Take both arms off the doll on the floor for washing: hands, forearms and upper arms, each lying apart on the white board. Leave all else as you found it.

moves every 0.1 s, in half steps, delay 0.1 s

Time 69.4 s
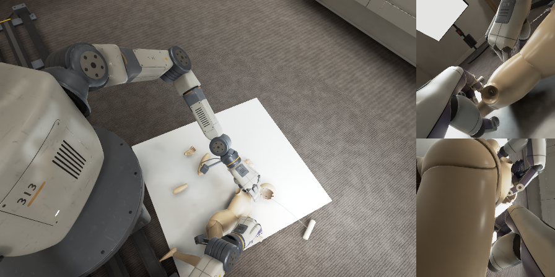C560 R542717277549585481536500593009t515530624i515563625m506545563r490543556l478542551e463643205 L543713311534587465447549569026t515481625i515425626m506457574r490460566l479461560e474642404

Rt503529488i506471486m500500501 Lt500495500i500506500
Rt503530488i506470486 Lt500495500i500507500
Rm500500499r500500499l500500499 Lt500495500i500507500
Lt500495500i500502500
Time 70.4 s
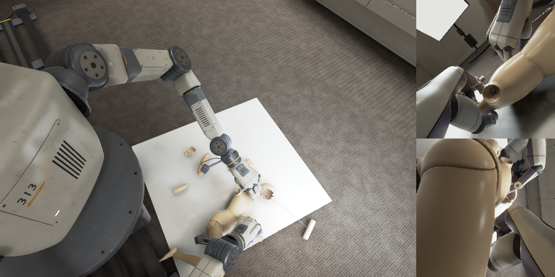C560 R542717277549585481536500593007t515531624i515561625m507545563r490542556l478542551e463643205 L544713312535587465446549569013t517473625i519433626m506457571r490460563l479461557e474642404

R524502498506496520500 Lt503469488m500500497r500500497
R528500495506496522500 Li506533486m500500497r500500497l500500498
R530500495508498519500 Lm500500497r500499497l500500498
R534500497505498512500e529478533
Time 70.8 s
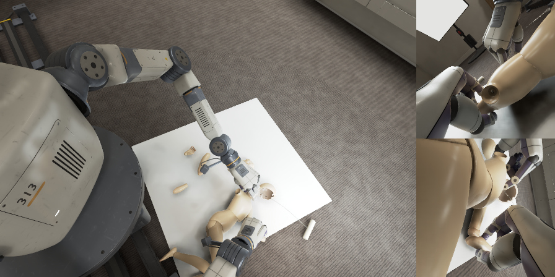C560 R546717276539591485534501594007t514530624i516561625m507545563r490542556l478542551e471634208 L543713311534587465447549569013t515473624i515433626m506457568r490460560l479460554e474642404

R538502503502496504500 Lm500500497r500499498l500499498
R537504507500494498500
R537504511497494490500t505530487i506472487
R533506507497494488500 Lm500499499r499499499l500499499
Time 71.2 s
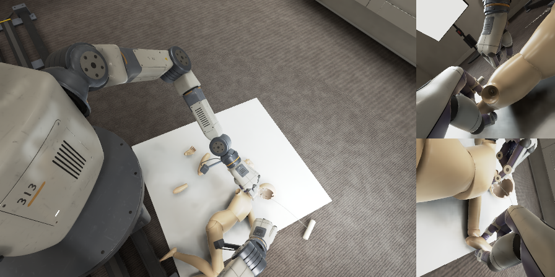C560 R553718277536593488532500595007t514530624i516561625m507545563r490542556l478542551e475632215 L543713311534587465447549569013t515473625i515433626m506457564r490459557l479460552e474642404

R530506501497494488500
R523504492497498492500
R518502482 Lm500499499r500498499
R510492477498500498500t502528488
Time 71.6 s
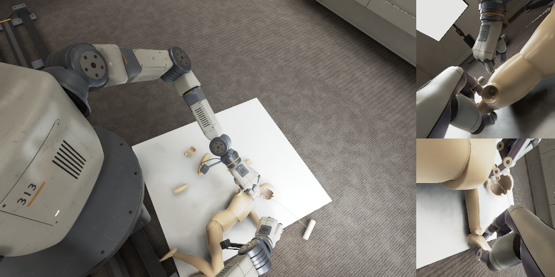C560 R559718277542590488528499596006t517532624i515562625m507545563r490542556l478542551e475635220 L543713311534587465447549569013t515473624i515433626m506456563r490458556l478459551e474642403

R500482482
R495468486
R491462491
R491470495e506468473
